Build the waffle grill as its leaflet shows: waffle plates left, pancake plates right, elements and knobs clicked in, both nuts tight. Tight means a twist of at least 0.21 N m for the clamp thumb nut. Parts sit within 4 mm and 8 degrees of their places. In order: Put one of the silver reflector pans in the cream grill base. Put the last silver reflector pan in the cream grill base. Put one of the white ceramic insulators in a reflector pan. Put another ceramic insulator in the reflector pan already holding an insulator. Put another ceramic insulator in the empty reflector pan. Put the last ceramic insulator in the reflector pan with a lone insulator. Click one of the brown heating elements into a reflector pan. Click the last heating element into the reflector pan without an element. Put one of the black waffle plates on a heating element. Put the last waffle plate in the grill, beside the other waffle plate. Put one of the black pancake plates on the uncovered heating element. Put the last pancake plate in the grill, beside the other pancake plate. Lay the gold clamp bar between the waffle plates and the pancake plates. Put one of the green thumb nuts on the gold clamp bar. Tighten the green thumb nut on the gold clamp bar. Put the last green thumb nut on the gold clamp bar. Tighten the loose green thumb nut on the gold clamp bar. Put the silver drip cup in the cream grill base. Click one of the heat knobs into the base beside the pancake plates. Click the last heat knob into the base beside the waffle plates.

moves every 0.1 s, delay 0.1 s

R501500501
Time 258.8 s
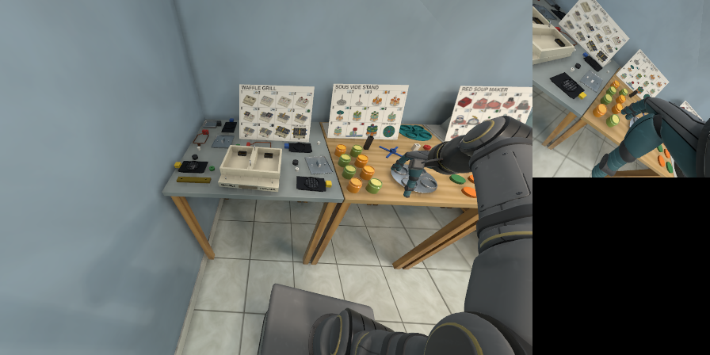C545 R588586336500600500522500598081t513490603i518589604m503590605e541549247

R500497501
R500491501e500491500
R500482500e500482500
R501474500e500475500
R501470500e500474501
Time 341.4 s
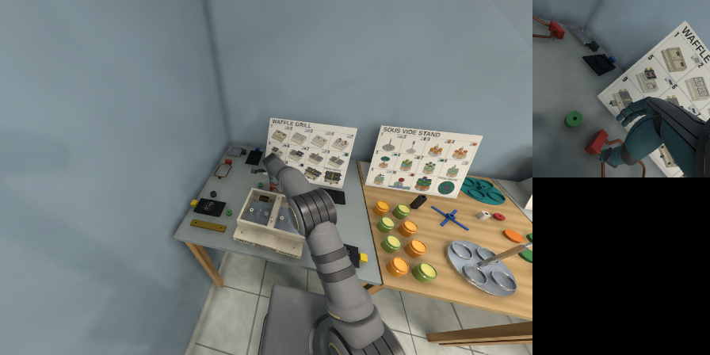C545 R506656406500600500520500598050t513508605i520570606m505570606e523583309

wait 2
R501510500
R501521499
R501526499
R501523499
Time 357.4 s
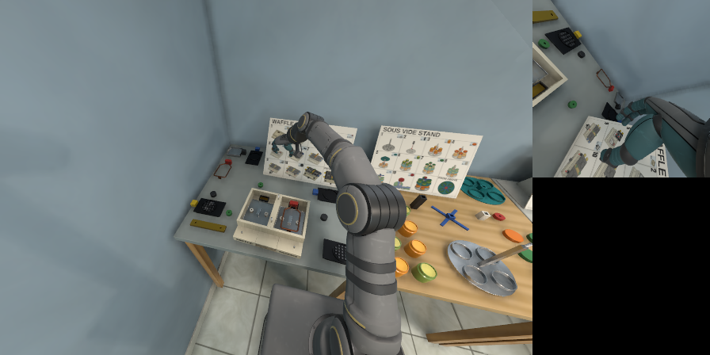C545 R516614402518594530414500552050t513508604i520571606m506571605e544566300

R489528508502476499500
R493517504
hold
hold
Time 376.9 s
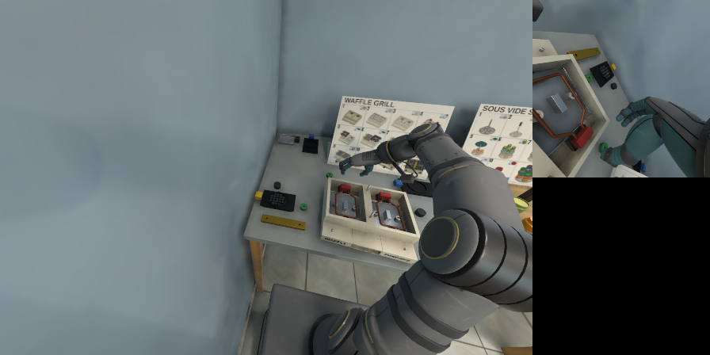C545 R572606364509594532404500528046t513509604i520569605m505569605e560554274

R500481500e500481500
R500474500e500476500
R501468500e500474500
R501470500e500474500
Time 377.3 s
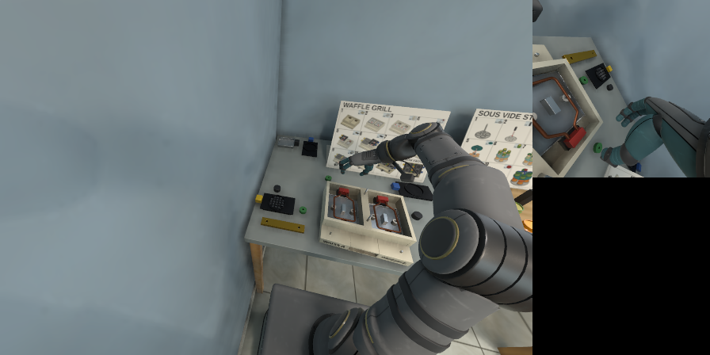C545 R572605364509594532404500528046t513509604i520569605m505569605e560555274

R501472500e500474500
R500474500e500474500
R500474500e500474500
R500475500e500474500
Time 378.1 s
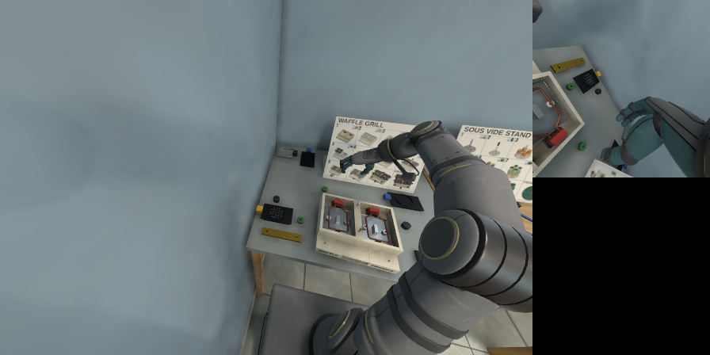C545 R572604364509594532404500528046t513509604i520569605m505569605e560555274

R500480501e501474501
R500486500e501481500
R501494500e500490500
hold
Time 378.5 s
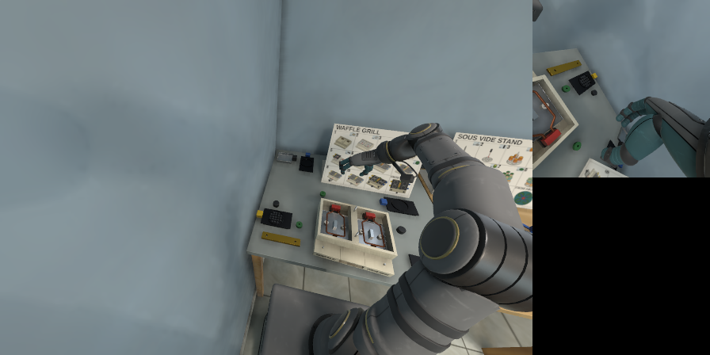C545 R572606364509594532404500528046t513509604i520569605m505569605e561554274

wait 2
R500499500
hold
R503494499500502500500
R509484497499507501500
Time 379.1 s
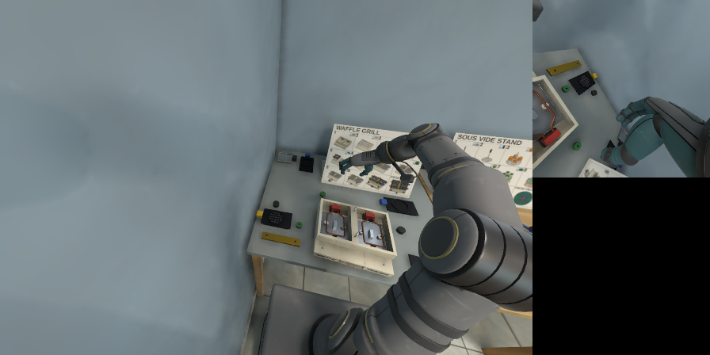C545 R572606364509594532404500528046t513509604i520569605m505569605e560554274

R522475494499513501500
R538474488498520501500
R553480484497526501500
R560488481497530502500
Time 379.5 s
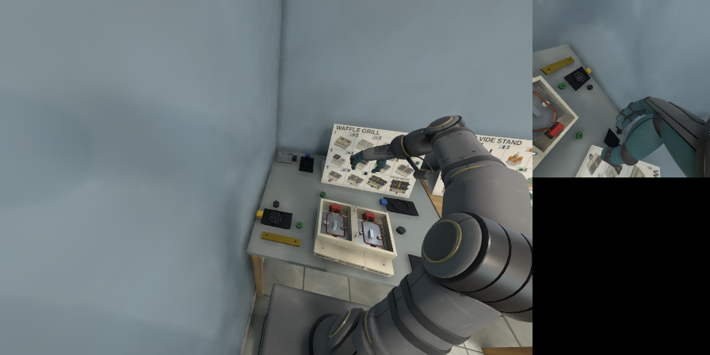C545 R579599362512595530409499541046t513509604i520569605m505569605e560553272

R561494482497532502500
R560498482497532502500
R557499482497532502500
R554500481498533502500
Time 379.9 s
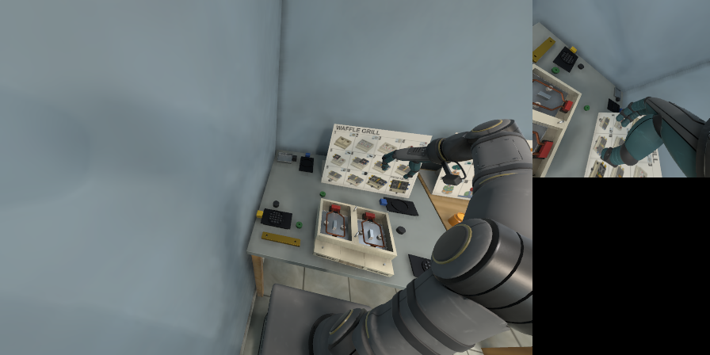C545 R602596354520596519433499575046t513509604i520569605m505568605e561552270

R551500479498533502500
R548500478499533503500
R546500476499532503500
R545500474499532503500
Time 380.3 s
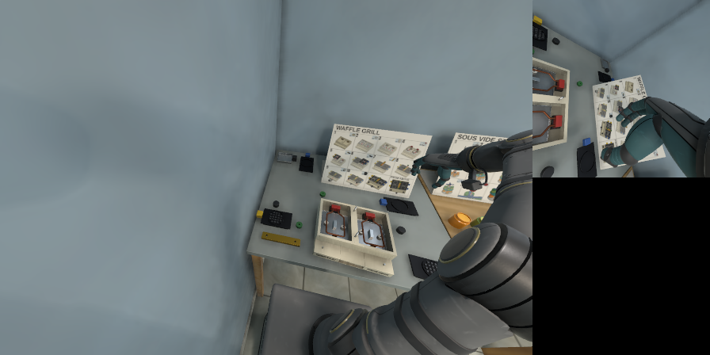C545 R620596346521597508468499595046t513509604i520569605m505568605e562553268

R543500472499532503500
R541500471499532503500
R539499470500533503500
R537499468500533503500
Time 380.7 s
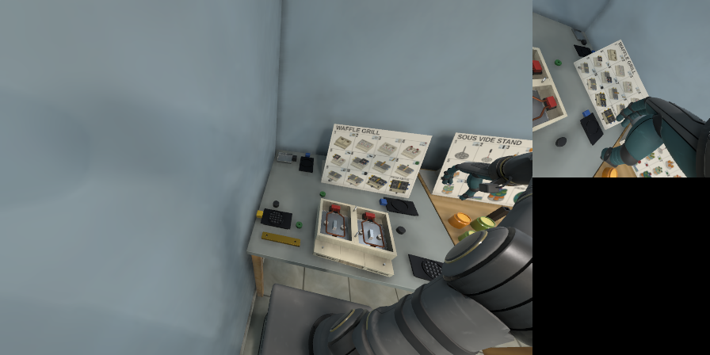C545 R635596336518598499507500600046t513509604i520569605m505568605e563552267

R535500466501533503500
R533501464501532503500
R533502462501532502500
R532505462501532502500
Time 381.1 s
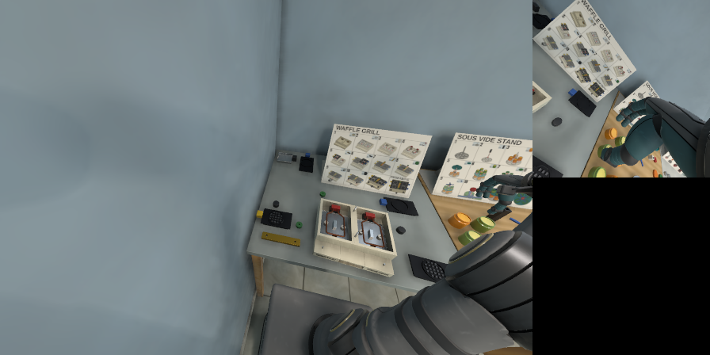C545 R646596325513599494541500591046t513509604i520569605m505568605e563552266

R531511462501532502500
R529518464502532502500
R527527467502533502500
R523535472503533502500
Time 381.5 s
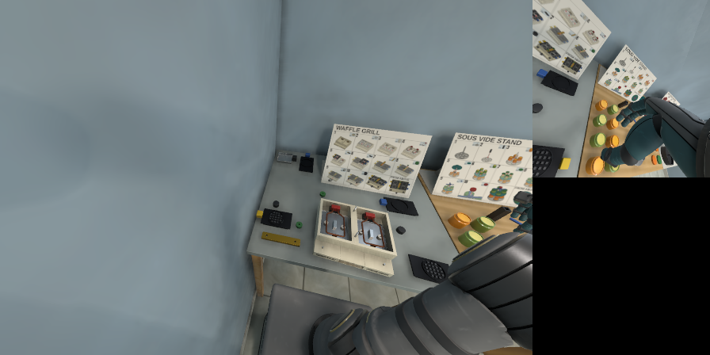C545 R658601310507599492576500565046t513509604i520569605m505568605e564553266

R519543478503533502500
R513550484503532501500
R509556489502532501500
R504561494503532500500
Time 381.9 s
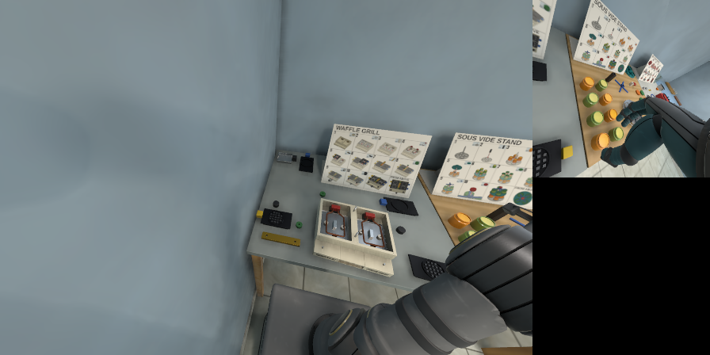C545 R664616302501600494595500530046t513510604i520568605m505568605e566554269

R502564498503532500500
R500566500503531499500
R500564500502528500500
R500557500502524499500
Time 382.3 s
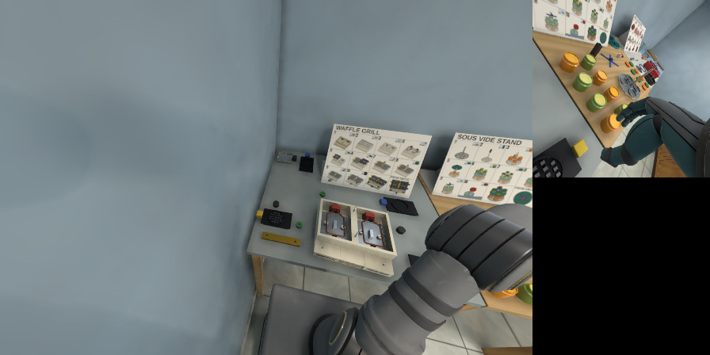C545 R665639301499600498600501492046t513510604i520568605m505568605e569559280

R500547500502518499500
R499535501501511499500
R499524501
hold
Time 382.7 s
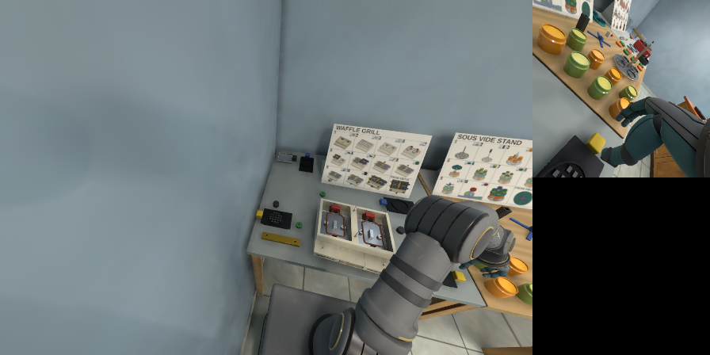C545 R665655301500600500596500472046t513510604i520568605m505568605e572568291

R500505500
hold
hold
hold
R500510500t500503500i500499500m500499500
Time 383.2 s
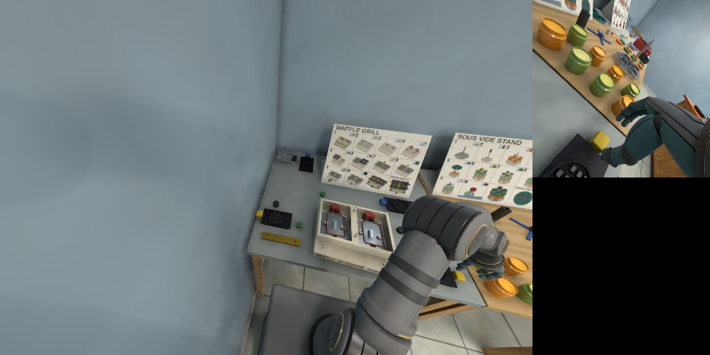C545 R665657301500600500596500472046t513510604i520568605m505568605e573570293

R500520500t501511499i500495499m500495499
R500526500t500504500i500498500m500498500
R501523500t500499500
R500518500
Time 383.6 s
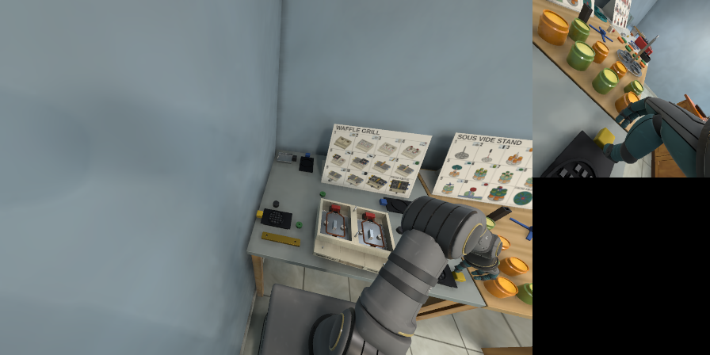C545 R665663301500600500596500472037t513516604i520565605m505565605e574572294

R500513500
R500508500
hold
hold
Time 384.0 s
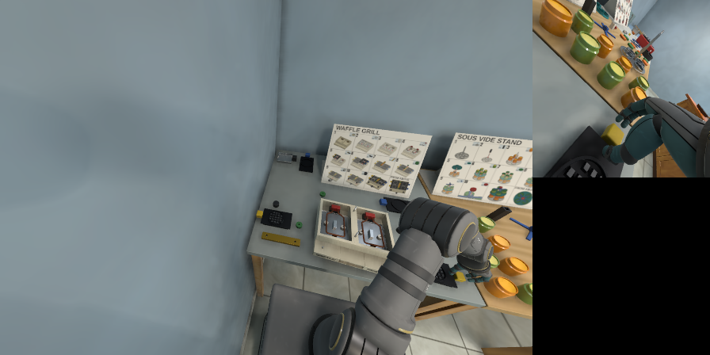C545 R665668301500600500596500472041t513512604i520566605m505566605e576575296

hold
Rt500503500i500497500m500497500
Rt500505500i500495500m500495500
Ri500495500
Rt500504500i500495500m500495500
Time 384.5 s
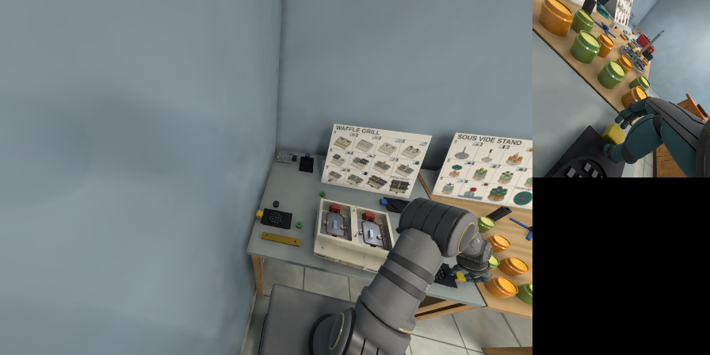C545 R665668301500600500596500472035t513515604i520563605m505563605e576575296

Rt500503500i500495500m500495500
Rt500503500i500495500m500495500
Rt500503500i500495500m500495500
Rt500503500i500495500m500495500
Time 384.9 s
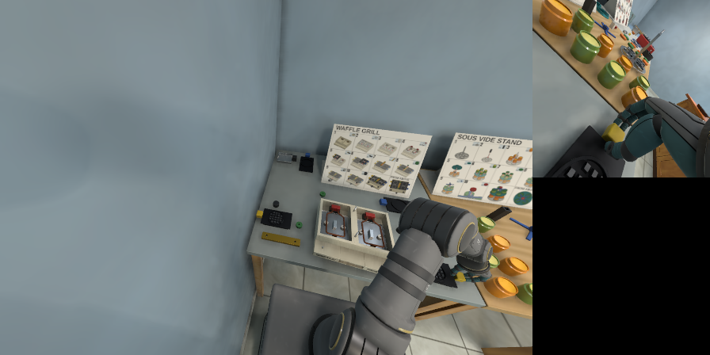C545 R665668301500600500596500472025t513519604i520557605m505557605e576575296

Rt500504500i500499500m501500500
Ri500497499m500498499
Rt501513497i499493498m500494498
Rt502521493i498489496m499489495
Rt502523492i498488496m499489495
Rt502524492i498487496m499488495
R500497501t502523492
R500488500500499500500
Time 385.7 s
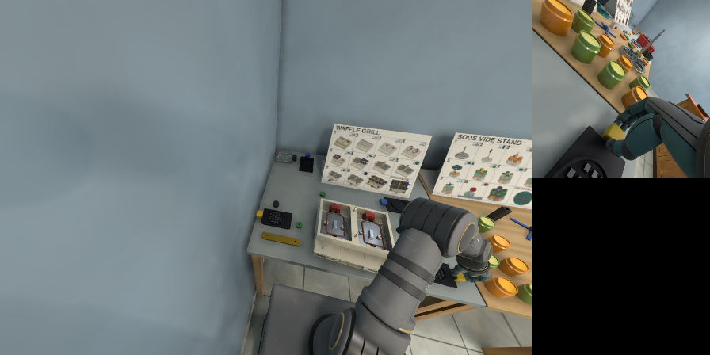C545 R665668301500600500596500472020t513522604i519554605m505554605e576575296

R500475500500496500500i499487496
R500458500500490500500
R500444500500484501500
R500431500500478502500
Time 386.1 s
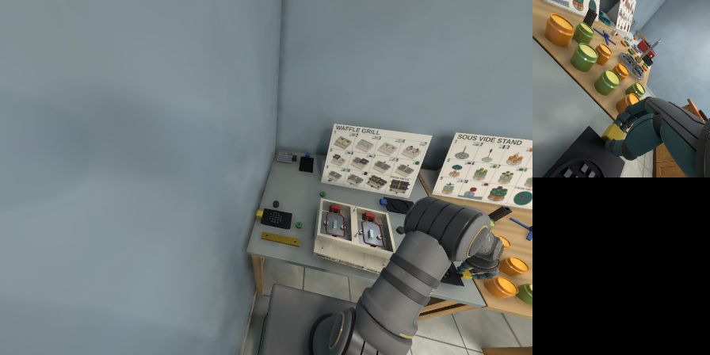C545 R665659301500600500598500479020t513521605i520553605m505553604e574571293

R500426500500474502500
R500433500500475501500
R500445500500479501500t502525491i498489496m500490496
R500456501500482502500
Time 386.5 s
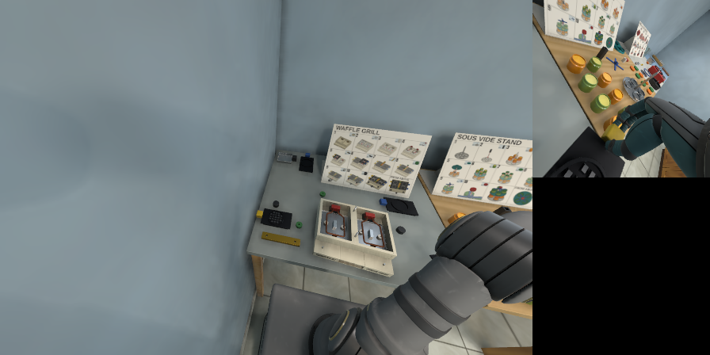C544 R665635301499600499600501507020t513521605i520553605m505553604e571559277

R500457502500482502500
R496450504500477502500
R491442509500472502500
R481442519500467502500
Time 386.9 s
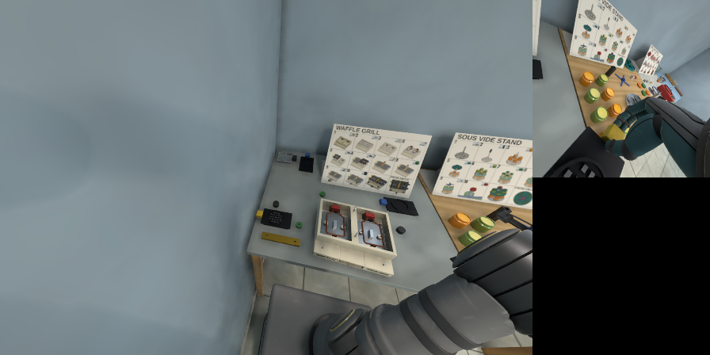C545 R664619302498600499595502531020t513520605i520553605m506553604e569555268

R472451529500466502500
R462470538500465502500
R457487542499466502500
R456503544499466502500
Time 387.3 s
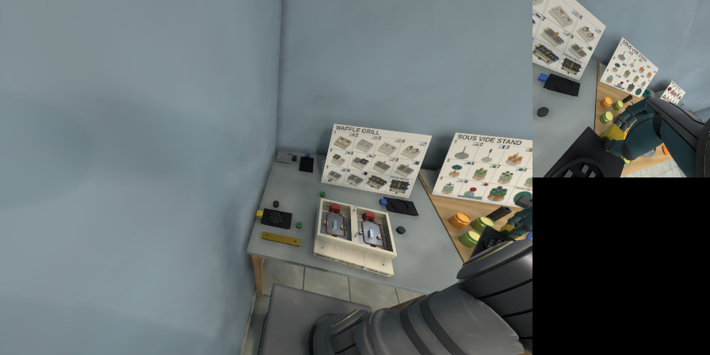C545 R654604312498600498574503567020t513521605i520553605m506553604e566553264

R456512544499466502500
R456517543499466502500
R456519541499466501500
R455519539499466501500m499491497
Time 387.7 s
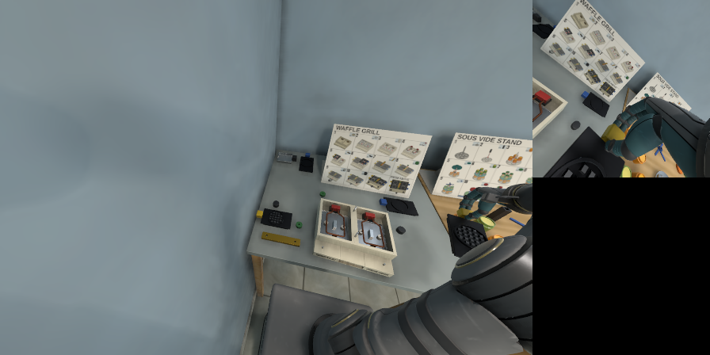C545 R639608327498600495541505591020t513520605i520553605m506553604e564552265

R454519538499466501500
R452518536498466501500
R450518533498466500500
R447519531498466500500
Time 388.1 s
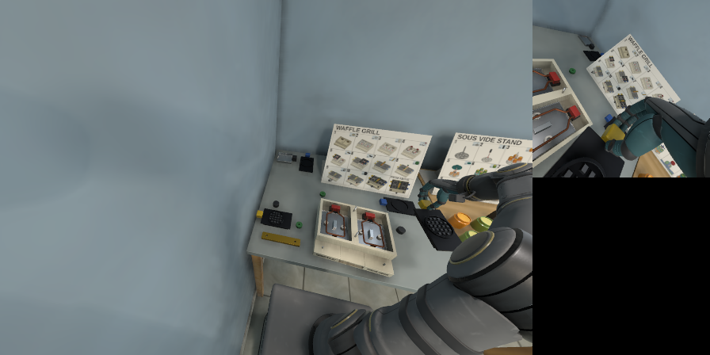C545 R622615340500600494500506600020t513521605i520553605m506553605e565553268

R445519528499466500500
R443519526498466500500
R441519524498466500500
R438519522498466500500e504505512
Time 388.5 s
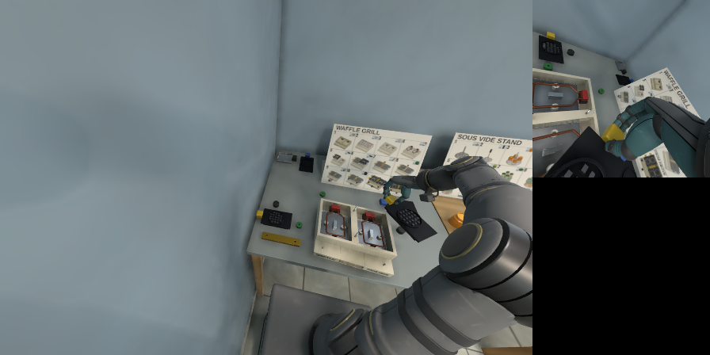C545 R603622350504600493460508591020t513521605i520553605m506553605e566555271

R434519520499466500500
R432519519499466499500
R429520518499467499500
R428521519499468499500
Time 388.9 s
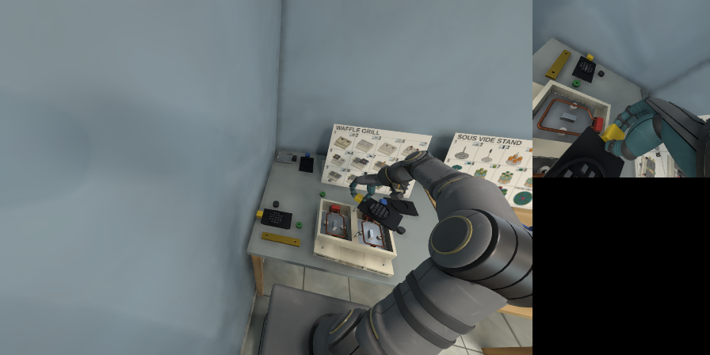C545 R580629357507600494426509567020t513521605i520553605m506553605e567556276

R430522518499471499500
R438523516499475499500t503526490i499490497
R450525513500480499500
R467525508500487500500
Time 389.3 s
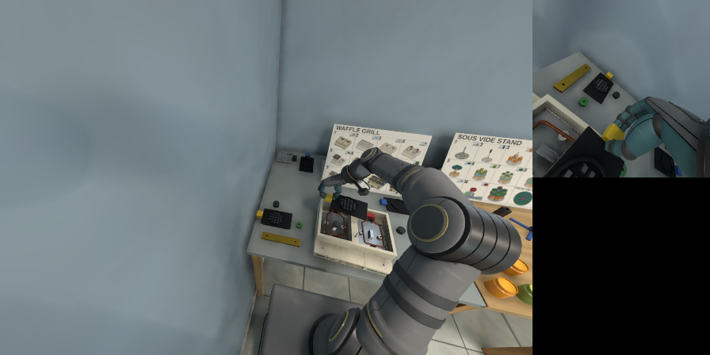C545 R556637363510599496408511538020t513521605i520553605m506553605e566560284

R483524504500492500500
R494516501
hold
hold
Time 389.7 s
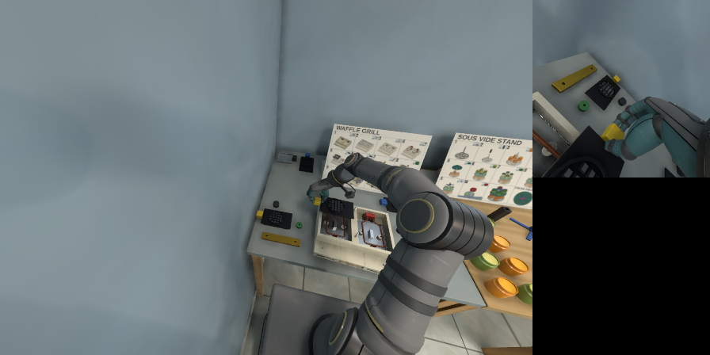C545 R550645365510599497405511528020t514521604i520554605m506554605e567564290

R501499500500500499500
hold
hold
R502503498500500497500
R504507497499500495500
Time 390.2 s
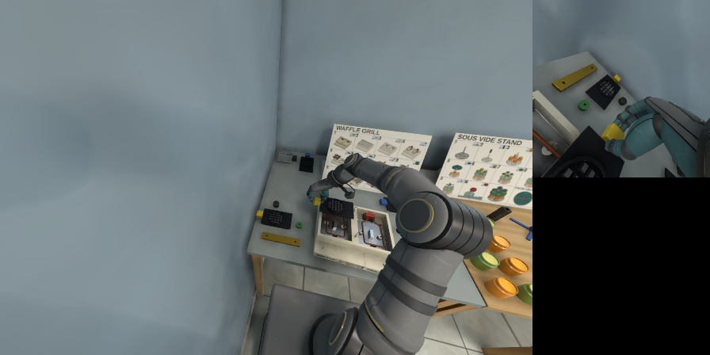C545 R550646365511599497405511528020t514521604i520554605m506554605e567564290

R504510497499500495500
R502509499
R501507499
R500505500500499499500
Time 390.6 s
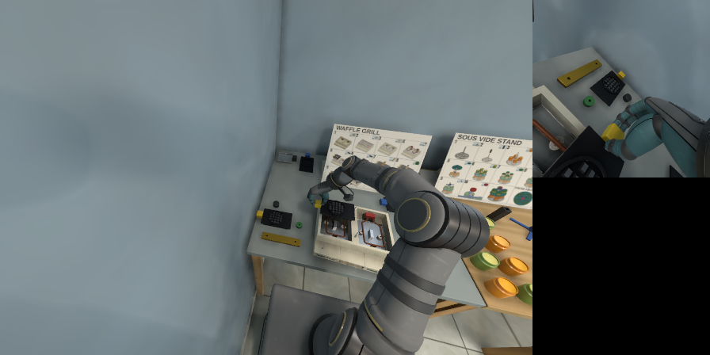C545 R551649364515599496405515528020t514521604i520554605m506554605e566564291

R500503500
R500503501
R501501501501499501500
R501500501501499502500
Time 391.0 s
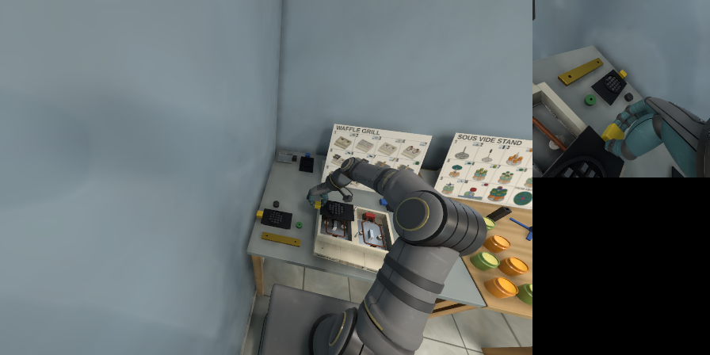C545 R551651364515599497405516527020t514521604i520554605m506554605e567565292

R502499501501500504500
R502499500501500504500
R502500500501500504500
R501499499501500503500
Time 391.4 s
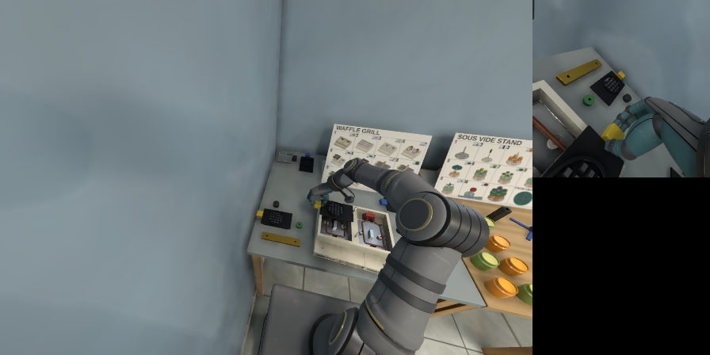C545 R551651364510599498404510527020t514521604i520554605m506554605e568566292

hold
R501499500
R501499500500500500500
hold
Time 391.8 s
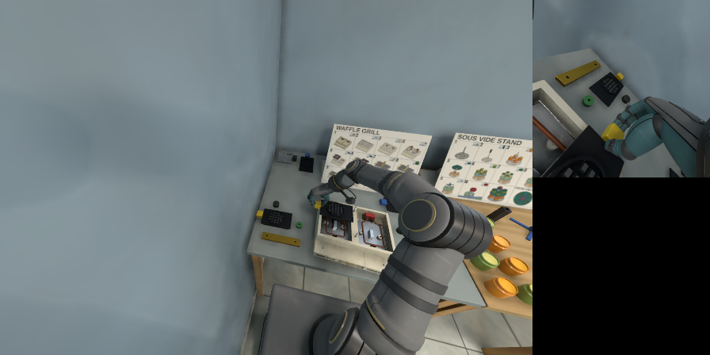C545 R551651364508600499404508527020t514521604i520554605m506554605e569566291

hold
R500500500500500500500t501520494i499492498m499493498
Rt500507498i500497499m500497499
Rt500499500i500501500m500501500
Rt500499500i500501500
Rt500499500i500502500m500502500
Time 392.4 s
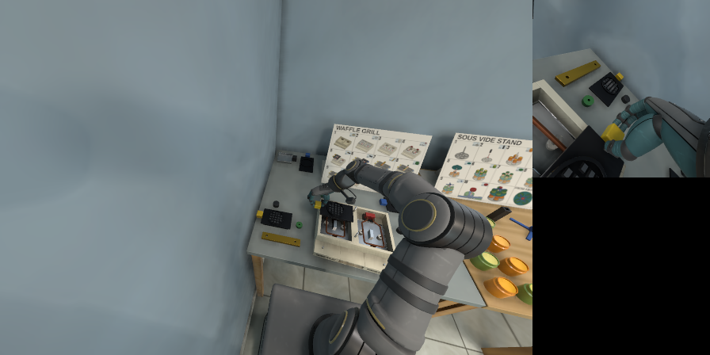C545 R551651364508600499404507527023t514519605i521555605m506555605e570567291

Rt500499500i500503500m500503500
Rt500496500i500506500m500506500
Rt500491500i500511500m500511500
Rt499493500
Ri499506500
